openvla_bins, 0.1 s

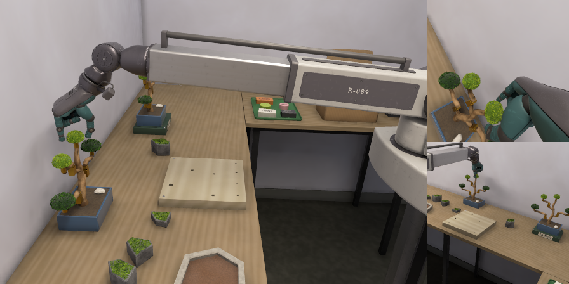R -360 -17 959, -6 82 57, -95 13 -28, 27, tips 14 14 122, 15 78 123, 7 34 74, -8 28 68, -17 30 60. Base. Camera 622, 3 -91 -42

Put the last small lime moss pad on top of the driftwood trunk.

128 128 128 128 128 128 72 128 129 128 128 128 128 128 128 129 128 128 128 128 128 130 128 128 128
